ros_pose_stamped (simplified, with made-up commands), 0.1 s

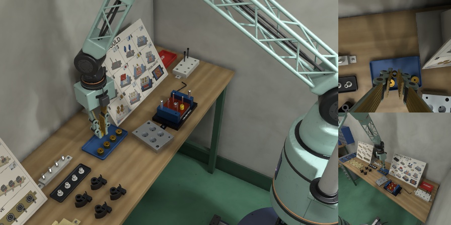R 793 221 63, 1 0 -100, -26 -97 0, 15. Camera 55 994 1122, 36 -64 -68, -87 -50 1
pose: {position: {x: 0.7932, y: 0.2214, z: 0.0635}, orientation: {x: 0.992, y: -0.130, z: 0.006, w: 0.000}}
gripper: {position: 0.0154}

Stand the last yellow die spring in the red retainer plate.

pose: {position: {x: 0.7684, y: 0.1670, z: 0.0909}, orientation: {x: 0.971, y: -0.239, z: 0.001, w: 0.000}}
gripper: {position: 0.0087}
